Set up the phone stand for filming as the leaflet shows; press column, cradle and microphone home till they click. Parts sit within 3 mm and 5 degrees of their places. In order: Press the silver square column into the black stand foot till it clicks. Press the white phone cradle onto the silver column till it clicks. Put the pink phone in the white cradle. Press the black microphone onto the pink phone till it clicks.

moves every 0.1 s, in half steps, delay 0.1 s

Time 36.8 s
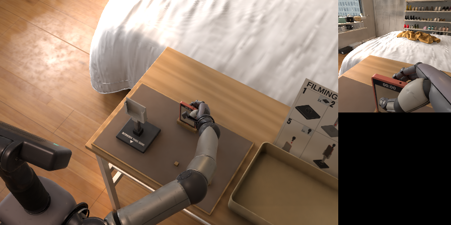C558 R523845464440568542557500582027t513519604i518559605m503558605r490559602e517781363

Rt500504500i500496500m500495500r500495500
Rt500504500i500496500m500495500r500495500
Rt500504500i500496500m500495500r500495500
Rt500504500i500496500m500495500r500495500
Rt500504500i500495500m500495500r500495500
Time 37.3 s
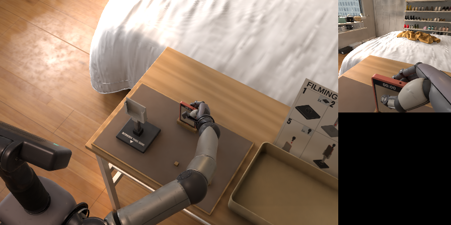C558 R523845464440568542557500582014t513525605i518553605m503550605r490551602e517781363

Rt500505500i500495500m500495500r500495500
Rt499505500i500495500m500495500r500495500
Rt499500500i500495500m500499500r500495500
Ri500495500m500500499r500500499
Rt501510497i500495499m500496498r500498499
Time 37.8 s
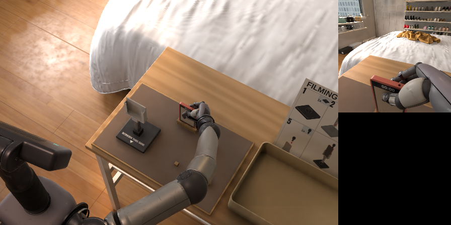C558 R523845464440568542557500582007t513526605i518546606m503546606r489546603e517781363

Rt503527489i499489494m501491496r500496498
Rt505539479i498482489m501488494r501495498
Rt506541475i498479487m501486493r501494497
hold
Rm500486492
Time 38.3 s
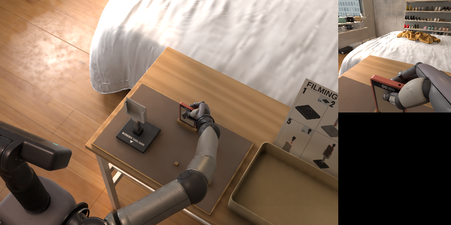C558 R523845464440569542557499582003t513530604i518545605m504545605r490546602e517781363

R498486499
R498466499
R494434498500500500500
R488402499
R474380495
